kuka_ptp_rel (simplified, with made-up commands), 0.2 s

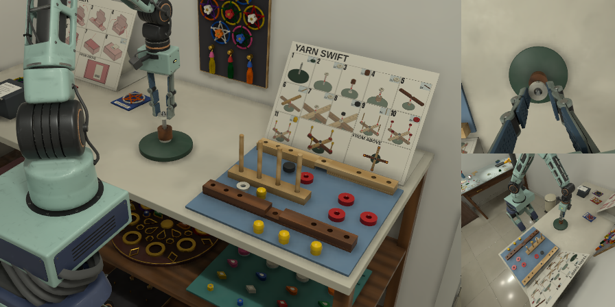R joints -37 34 -30 103 22 48 -9, 509 116 905, 1 -1 -100, -10 99 -1, 33. Torso joints 337. Base. Camera -554 -721 1610, 73 43 -54, 50 -86 0

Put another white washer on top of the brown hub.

PTP_REL {A1 0.56, A2 1.15, A3 0.73, A4 0.28, A5 0.66, A6 -1.39, A7 -0.48}
GRIP(28.0)
